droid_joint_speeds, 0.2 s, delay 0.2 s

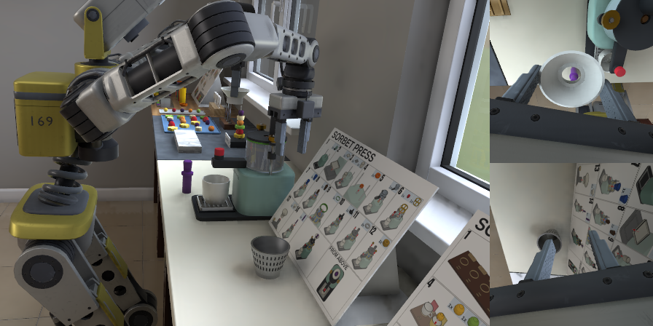R joints 129 33 -121 93 -59 83 120, 458 -168 242, 0 0 -100, 95 33 0, 50. L joints 119 44 -90 101 116 -106 46, 396 187 313, -1 0 -100, -25 -97 0, 84. Torso joints 389. Base. Camera 142 -1063 497, 22 93 -30, 97 -21 8

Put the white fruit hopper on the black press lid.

[0.00, 0.01, 0.00, 0.01, -0.01, -0.01, 0.00, 0.54, -0.06, -0.77, -0.12, -0.83, -0.02, 0.12, 0.48, 0.29, 0.004, 0.000, 0.000, 0.00]
